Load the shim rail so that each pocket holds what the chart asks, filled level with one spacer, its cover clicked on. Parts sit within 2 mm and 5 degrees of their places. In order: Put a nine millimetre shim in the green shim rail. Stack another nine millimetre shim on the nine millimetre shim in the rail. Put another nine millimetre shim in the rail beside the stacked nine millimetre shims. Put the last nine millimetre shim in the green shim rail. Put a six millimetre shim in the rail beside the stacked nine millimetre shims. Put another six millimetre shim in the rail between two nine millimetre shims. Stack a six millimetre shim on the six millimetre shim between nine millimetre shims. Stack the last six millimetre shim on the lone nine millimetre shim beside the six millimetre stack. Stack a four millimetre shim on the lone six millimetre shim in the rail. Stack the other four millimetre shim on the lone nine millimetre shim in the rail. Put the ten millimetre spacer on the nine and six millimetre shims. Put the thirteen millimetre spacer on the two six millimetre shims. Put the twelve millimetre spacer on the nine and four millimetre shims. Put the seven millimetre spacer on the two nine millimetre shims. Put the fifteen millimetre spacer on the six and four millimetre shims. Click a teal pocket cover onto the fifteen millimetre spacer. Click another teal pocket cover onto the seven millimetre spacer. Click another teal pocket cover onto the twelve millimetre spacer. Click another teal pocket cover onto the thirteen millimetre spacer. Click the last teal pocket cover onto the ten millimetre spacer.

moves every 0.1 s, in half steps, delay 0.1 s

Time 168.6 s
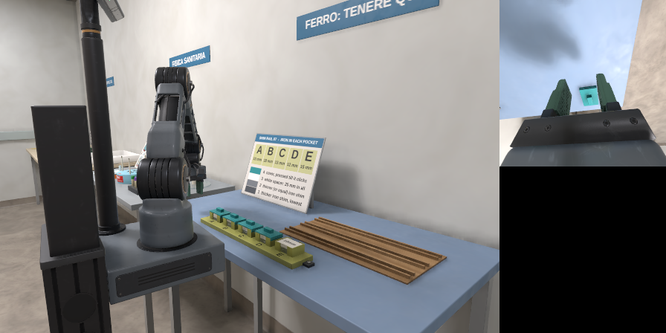C509 R439579574500600499420500440044e441478507

R436514582
R450526567502502500500
R465534547
R480534526
R491524510
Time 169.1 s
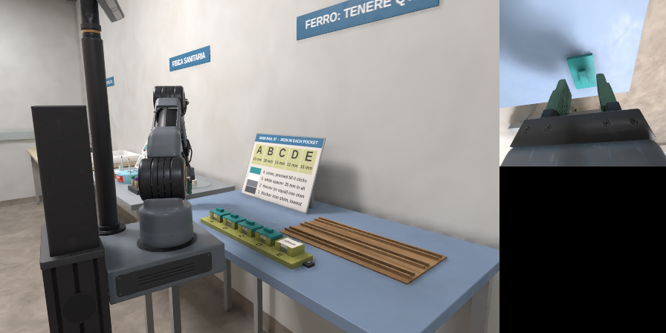C509 R427585589500600500420500440044e436490519

R499512504
hold
hold
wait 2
R500512500500498500488
R500522500
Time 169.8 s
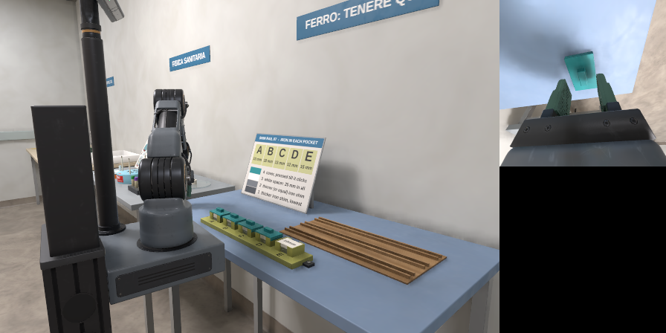C509 R427587590500600500420500440044e435492520

R500528500
R500526500
R500520500500500500478
R500512500
hold
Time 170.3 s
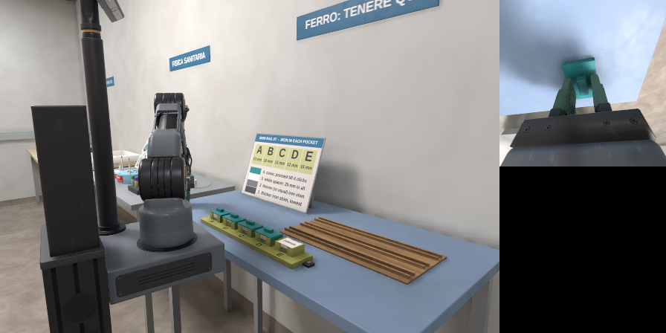C509 R426593590500600500420500440020e435494522

hold
R500500500500500500486
hold
hold
hold
